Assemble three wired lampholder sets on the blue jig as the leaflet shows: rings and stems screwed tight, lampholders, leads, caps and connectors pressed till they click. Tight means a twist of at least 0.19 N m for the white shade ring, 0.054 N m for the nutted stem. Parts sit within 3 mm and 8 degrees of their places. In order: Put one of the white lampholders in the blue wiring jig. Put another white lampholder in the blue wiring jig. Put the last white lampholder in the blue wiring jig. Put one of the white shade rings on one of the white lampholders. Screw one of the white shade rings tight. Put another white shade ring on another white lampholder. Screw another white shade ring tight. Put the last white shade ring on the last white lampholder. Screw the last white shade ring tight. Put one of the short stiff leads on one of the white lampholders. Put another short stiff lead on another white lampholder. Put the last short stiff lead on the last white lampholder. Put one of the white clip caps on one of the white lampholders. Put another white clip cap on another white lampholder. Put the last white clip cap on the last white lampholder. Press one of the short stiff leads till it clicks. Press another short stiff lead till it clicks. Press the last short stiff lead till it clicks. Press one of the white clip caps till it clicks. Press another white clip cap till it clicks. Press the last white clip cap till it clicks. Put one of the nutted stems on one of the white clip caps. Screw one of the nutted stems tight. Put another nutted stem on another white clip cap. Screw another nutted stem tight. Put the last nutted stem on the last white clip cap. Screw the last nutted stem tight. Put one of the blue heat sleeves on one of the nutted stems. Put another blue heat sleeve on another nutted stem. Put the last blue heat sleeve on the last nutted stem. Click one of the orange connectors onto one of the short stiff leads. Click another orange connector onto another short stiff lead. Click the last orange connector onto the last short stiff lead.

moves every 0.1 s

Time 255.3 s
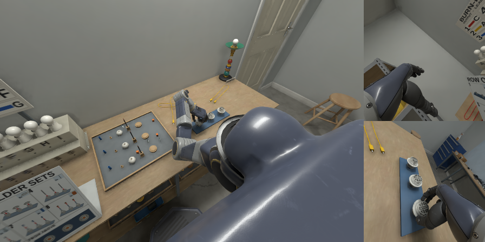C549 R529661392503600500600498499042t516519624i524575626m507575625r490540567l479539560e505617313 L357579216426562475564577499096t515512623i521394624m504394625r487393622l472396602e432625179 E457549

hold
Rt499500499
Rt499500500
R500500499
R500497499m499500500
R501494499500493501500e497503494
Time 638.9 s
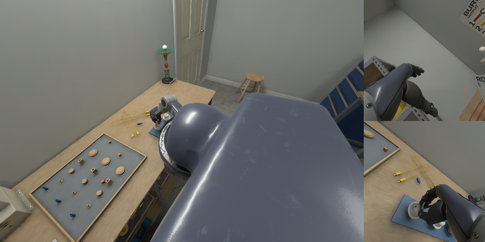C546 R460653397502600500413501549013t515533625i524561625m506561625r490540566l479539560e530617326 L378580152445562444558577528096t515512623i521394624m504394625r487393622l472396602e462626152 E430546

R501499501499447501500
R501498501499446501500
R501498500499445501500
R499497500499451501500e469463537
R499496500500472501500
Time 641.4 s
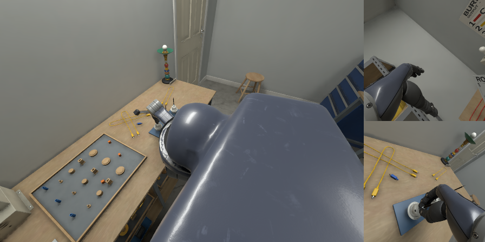C546 R459653397500600499492501600000t515539624i524551624m506556625r490540559l479539554e522622322 L378580152445562444558577528096t515512623i521394624m504394625r487393622l472396602e462626152 E430546

R500499499500557499500r500501497l500501498e464493520
R500499500500557499500
R501499500500557499500
R501499499500557499500r499501499l500501499e452476524
R500499499500548499500
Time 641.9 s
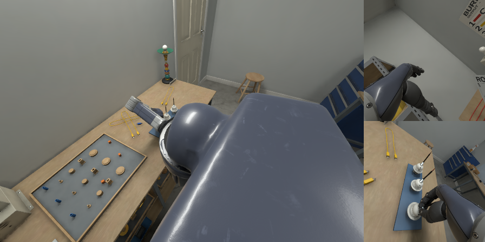C546 R459653397499600499583501556000t515539624i524551624m506555625r490541557l478541552e500615333 L378581152445562444558577528096t515512623i521394624m504394625r487393622l472396602e463626152 E430546

R500499498500526499500
R501498498t501508498r500502499l500501499
R501498498500501500500t500505499i499498500m500495498
Rt500506498i499498499
R501499499t501507498i499497499m500494498
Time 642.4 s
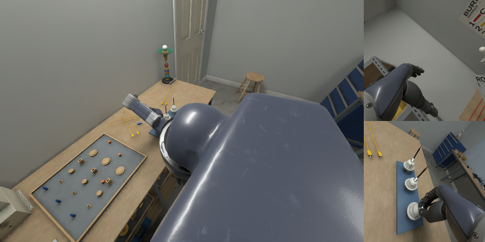C546 R459653397500600500590500543000t515539624i524552625m506555625r490543556l478542551e494611335 L378581152445562444558577528096t515512623i521394624m504394625r487393622l472396602e463626152 E430546

Rt501508497i499496498m499493496
R501499499500498500500t501505498i499498499m500496498
R501499499500497500500t500501500i499500500m500499500
R501499499500487500500t500499500i500502500m500502500
R501499499500466500500t500498500i500503500m500503500
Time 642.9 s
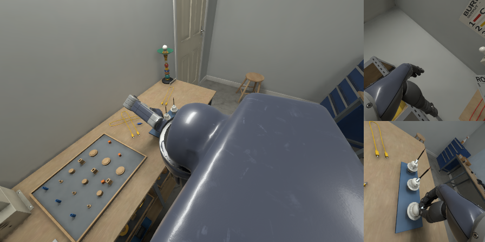C546 R459653397500600499582500557002t515538624i523553625m506556625r490543556l478542551e496612334 L378581152445562444558576528096t515512623i521394624m504394625r487393622l472396602e463626152 E430546

R502499499500449501500t500496500i500504500m500504500e545522481
R502499498500442501500t500496500i500504500m500504500
R501499498500441500500e544516475
R500499499501442500500t500499500
R500500500501444501500e534504484
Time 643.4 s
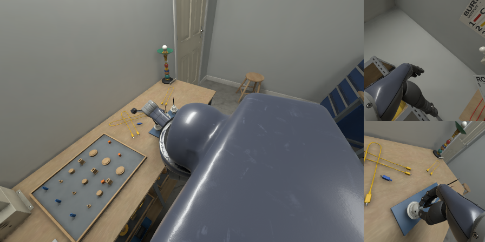C546 R459653396501600499490501599010t515533624i523558625m506560625r490543556l478542551e519622323 L378580152445562444558577528096t515512623i521394624m504394625r487393622l472396602e462626152 E430546

R501499500500446501500i500502500r500499502l500499501
R502498500500448501500i500503500r500497504l501497503
R502499500500449501500r500499505l500499504
R502499501500449501500t500499500i500502501r500499503l500499503
R502499501500449501500r500500502l500501504
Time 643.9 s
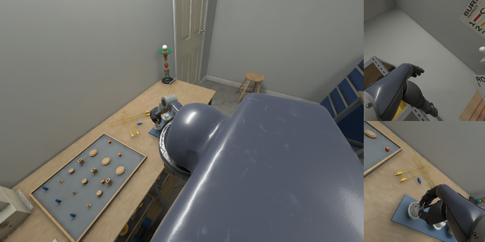C546 R459653396502600500412502547012t515533624i524561625m506560625r490541561l478540555e531616326 L378580152445562444558577528096t515512623i521394624m504394625r487393622l472396602e462626152 E430546

R501499501499449501500r500500502l501499504
R500498501499448501500r500500502l501499504e487468538
R500498501499446501500r500500502
R500497501500452502500r500500502
R499496500500472502500r500500502
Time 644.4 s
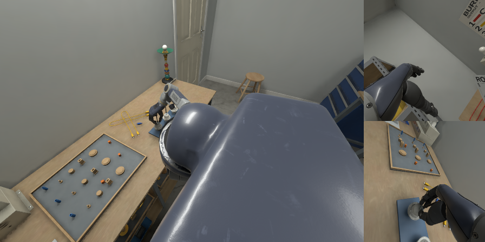C546 R459653397500600500409500459013t515533624i524561626m506560625r490541564l479539559e522599344 L378580152445562444558577528096t515512623i521394624m504394625r487393622l472396602e462626151 E430546

Rr500500502
hold
Rr500499501
hold
Rt500501500i500497500m500499500
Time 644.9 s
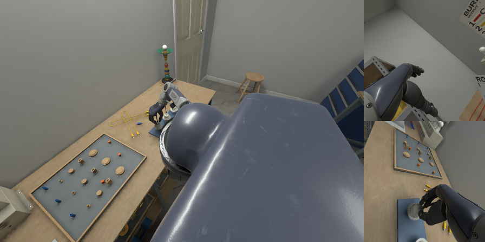C546 R459653397500600500410500457013t515533624i524561626m506560625r490540566l479539559e519598346 L378580152445562444558577528096t515512623i521394624m504394625r487393622l472396602e462626152 E430546

Rt500504500i500494500m500495500
R501499499500501500500
R501499499500502500500t500504500i500494499m500495500
R501499499500503500500t500504500i500494499m500495500
R500499499500507500500t501500500i500497500m500495500
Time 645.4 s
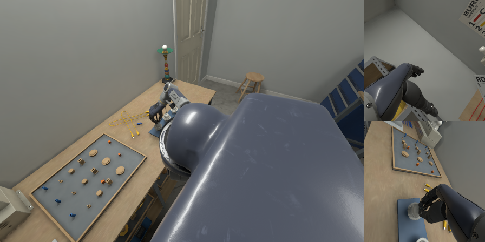C546 R459653397500600500408500460002t515536625i524554626m506554626r490540566l479539559e520598346 L378580152445562444558577528096t515512623i521394624m504394625r487393622l472396602e462626152 E430546

R500499499500511500500t501502499i499499499m500500499
R501500499500525500500t501507497i499498498m500499498r500500499l500500499e521515483
R501500499500543499500t501511496i499496498m500498498r500500497l501500497
R501499498500551500500t501508498i499496499m500498499
R500499498501552501500m500497499r500500497
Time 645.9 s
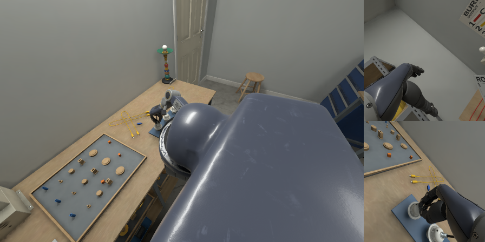C546 R459653397501600500403501526000t514539623i524554625m506554625r490540563l479539557e530609334 L378580152445562444558577528096t515512623i521394624m504394625r487393622l472396602e462626152 E430546

R499499498501551500500t502508498i498495498m500496498r500500497l501500497
R499499498500550500500
R499499499500551500500t502510497i499494498m500495498r500500497
R499499499500552500500r500500497l500500498e480514489
R499499499500553500500
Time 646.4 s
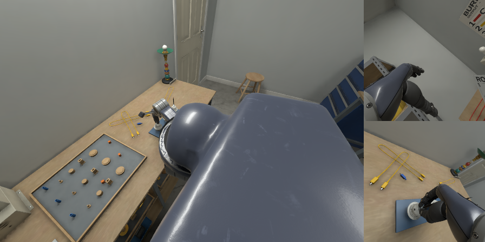C546 R459653397500600500466500594000t514538624i524553625m507553625r491540559l479539553e527620322 L378580152445562444558577528096t515512623i521394624m504394625r487393622l472396602e462626152 E430546

R500499499500555500500
R500499499500557499500t503510497r500501498l500501499e464495519
R500499500499558499500
R500499500499557499500
R500499499500539499500r499501499l500501499
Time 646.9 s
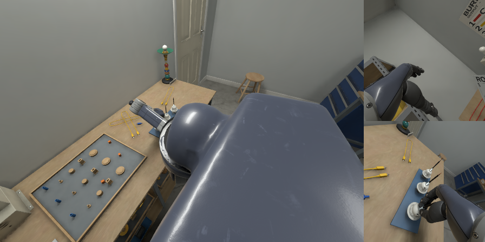C546 R459653397499600500563501578000t513538624i524552625m507554625r491540557l479540552e507618330 L378580152445562444558577528096t515512623i521394624m504394625r487393622l472396602e462626152 E430546

R500498498500516499500
hold
R501499499t503508498i499497499m499496498r500502499l500501499
hold
Rt503507498
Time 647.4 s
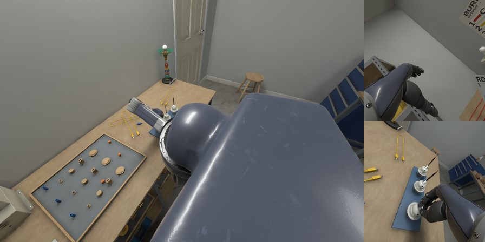C546 R459653397499600500568500573000t513539624i524553625m506554625r490543556l478542551e504616331 L378580152445562444558577528096t515512623i521394624m504394625r487393622l472396602e462626152 E430546

R501499499500498499500t501503499i499498499m500499499r500499500
R501499499500495500500t500499500i500500499m501501500l500499501e505499501
R502500499500477500500t500498500i500502500m501502500e521506493
R502500499499456500500t501497500i500503500m500503500
R501500498499444500500t501496500i500504500m500505500e541514477
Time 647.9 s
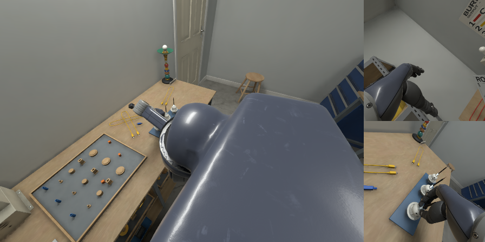C546 R459653397500600499528501596005t513536624i524556625m507556625r490541556l478541551e512619328 L378580152445562444558576528096t515512623i521394624m504394625r487393622l472396602e463626152 E430546

R501500498500441501500t501495500i500507500m500506500r500498502l501500502
R501500499500443501500t501497500i500507500r500499506l501499505e535502485
R501500499501445501500t502499500i499505500r500499505
R501500500501448501500i499501500l500499502
R501500500500450501500r500501504l500500502
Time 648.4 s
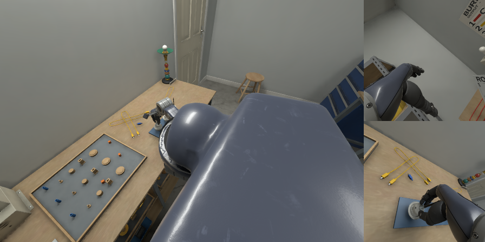C546 R459654396501600500432501574014t515533624i523563625m507562625r490540561l478540556e529619323 L378581152445562444558577528096t515512623i521394624m504394625r487393622l472396602e462626152 E430546

R501499501500457501500e514479520
R501498501500475501500i500499500r500501503
Rr500500502l500500502
hold
hold
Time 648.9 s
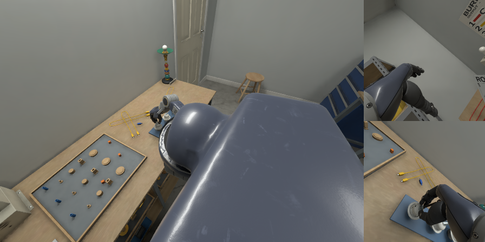C546 R459654397501600500413500549014t515533624i523561625m507562625r490541566l478540559e533613328 L378581152445562444558577528096t515512623i521394624m504394625r487393622l472396602e462626152 E430546

Rt500504500i500496500m499495500l501499501
R501499498
Ri500496500
Rt500504500i500495500m501500500
Rm501500500
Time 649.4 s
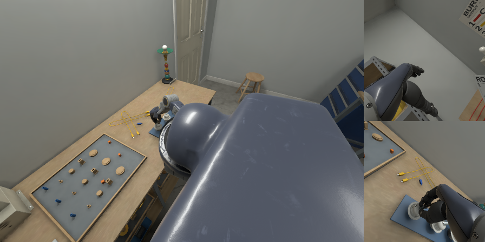C546 R459654397501600500413500549005t515538624i524556626m506559626r490541566l479539560e533613328 L378581152445562444558577528096t515512623i521394624m504394625r487393622l472396602e462626152 E430546

Rt500503500i500495500
Rt500499500i500499500m500499500
Rt500504499i499498499m499496499l500500499
Rt501507498i499497498m499495498r500500497l500500497
Rt501506498l501500497
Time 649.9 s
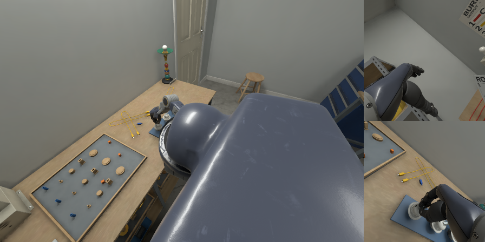C546 R459654396501600500413500549002t515539624i523553625m506559626r490541564l479539558e533613328 L378581152445562444558577528096t515512623i521394624m504394625r487393622l472396602e463626152 E430546

Rt501506498m500495498r500500497
Rr500500497l501501497
Rt500506498m500494498
R501502499r500500497
R501504499r500500497l500500498
R501505499t501508497m500494497
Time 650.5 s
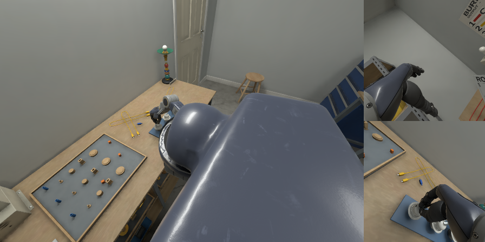C546 R459654397500600500413500549001t515539624i523553625m506558626r490540560l479540554e533614328 L378581152445562444558577528096t515512623i521394624m504394625r487393622l472396602e462626152 E430546

R501507499499504500500i499497499r500501498l500501498
R501507499499517500500t501509497r499501498
R502507499499529499500i499497499l500501499
R502507499499534499500r499501498l500501499
R501507499499535499500
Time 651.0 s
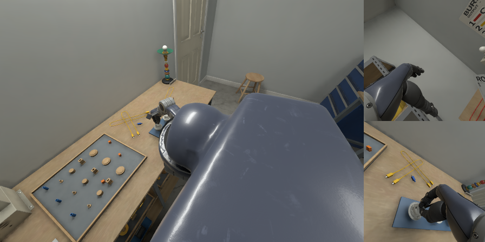C546 R459654397500600500436499577001t514540623i523551624m507559625r490541557l479541552e530619323 L378581152445562444558576528096t515512623i521394624m504394625r487393622l472396602e462626153 E430546

R502507499499536499500e485511492
R502507499499536499500t502506498i500500501m499494498r500501500e483507497
R502507499499536499500t502505499r500501501l500500501e481505501
R502507499499531500500e482502504
R503506499499518500500t502507498i500499499m499493498r500500501
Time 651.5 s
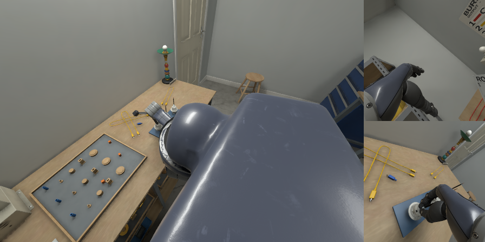C546 R459654397499600501493499600001t513540624i523550625m507560626r490543557l478542552e521622322 L378581152445562444558576528096t515512623i521394624m504394625r487393622l472396602e462626152 E430546

Rt502508497m499492497
R503506499498502499500
hold
Rr500501499l500500499
R503505499t502505499m500495499
R503503499t500501500i500499500m500499500r500500499l501500500
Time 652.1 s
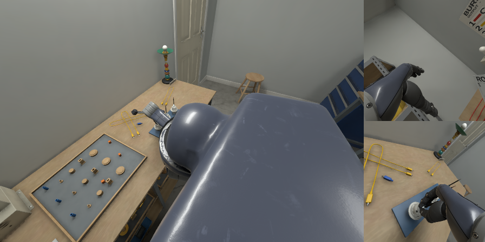C546 R459655397500600501499499600000t513540623i523551624m506560625r490543557l478542551e520622323 L378581152445562444558576528096t515512623i521394624m504394625r487393622l472396602e462626152 E430546

R503501499t500499500i500501500m500501500r500499501l500500501
R502499499t500497500i500503500m500503500
R502497500t500496500i500504500m500504500
R502495500t500494500i501508500m500505500r500500501
R502493500t501493501i501511501m500504500r500500503l500500501
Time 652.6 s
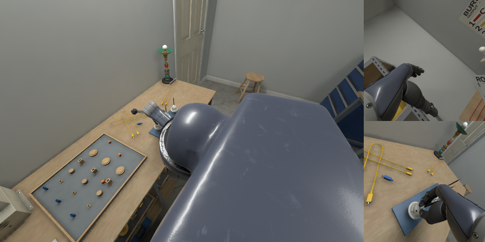C546 R459654396500600499499501600009t513536623i524555624m506564626r490542558l478541552e520621323 L378581152445562444558576528096t515512623i521394624m504394625r487393622l472396602e463626152 E430546

R502495500i500512501m500500499r500500504l501497503
Rt501496501i499507501m500499500r500500504l501499503
Rt501498500i499501500
Rm500499500r500500502l500500502
R500495499t501498500i500499500m500501500r500500502
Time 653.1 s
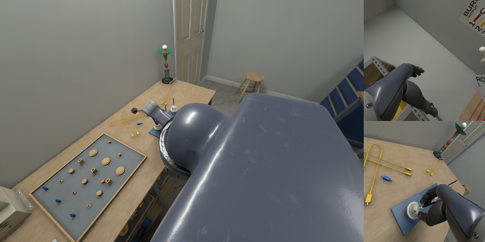C546 R459653396500600499499501600020t515530624i524565625m506565625r490542563l478540556e520621323 L378581152445562444558577528096t515512623i521394624m504394625r487393622l472396602e462626152 E430546

R500480499m500501500l500500502
R501464499r500499501
R501452500r500499501l501500502e500485521
R498448497500499500500e498481525
R490450490500496500500r500499501e494481523
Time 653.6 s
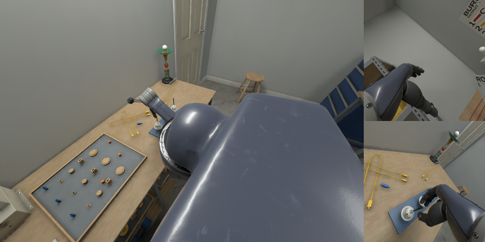C546 R459633396500600500498500600021t515529624i524565625m506566625r490541565l479540559e520615331 L378580152445562444558577528096t515512623i521394624m504394625r487393622l472396602e462626152 E430546

R480461481500493500500l500499501e490485518
R469484472500489500500
R462503466500486500500
R459512464500485500500
R460514464500485500500e486505496
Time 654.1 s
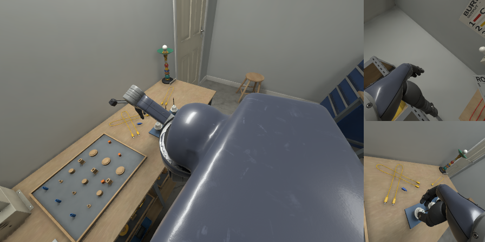C546 R442626381500600500477500597022t515529624i524565625m506566625r490540566l478539559e513614334 L378581152445562444558576528096t515512623i521394624m504394625r487393622l472396602e462626152 E430546

R460514464500485500500e486503498
R460514464500486500500e484503497
R462514463499486500500e483503497
R463514462499485501500e484503497
R464515460500485501500e485503496
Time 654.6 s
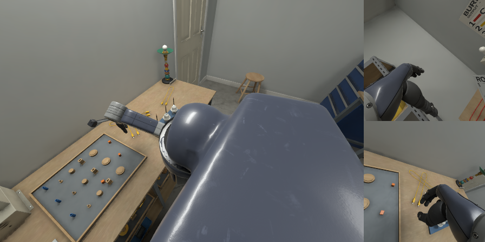C546 R420634361501600500452501587022t515529624i524565625m506566625r490540566l478539559e505615333 L378580152445562444558576528096t515512623i521394624m504394625r487393622l472396602e462626152 E430546

R466515458500485501500e484502495
R468514457500485500500
R470514456500484500500
R473515455500484501500
R475515453500484501500e486502495
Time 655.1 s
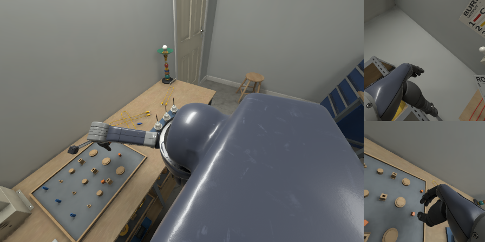C546 R403643337501600500428500570022t515529624i524565625m506566625r490540566l478539559e496617329 L378581152445562444558576528096t515512623i521394624m504394625r487393622l472396602e463626152 E430546

R477515452500485500500e485500496
R479514452500485500500e484500494
R482515450499484501500e485501492
R484515449499484501500e485502492
R486514448500485501500e484501491
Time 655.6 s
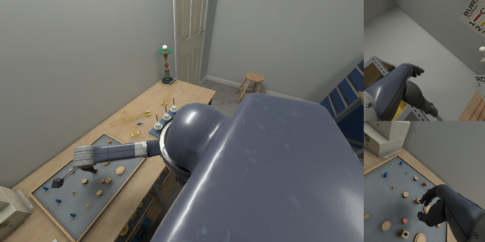C546 R392651310501600500411501545022t515529624i524565625m506566625r490540566l478539559e488617326 L378581152445562444558576528096t515512623i521394624m504394625r487393622l472396602e463626152 E430546

R488515448500485500500e482500490
R488515448500485500500e481499490
R488514449499485501500e480498489
R488513450499485501500e479497489
R489512455500487501500e479496488
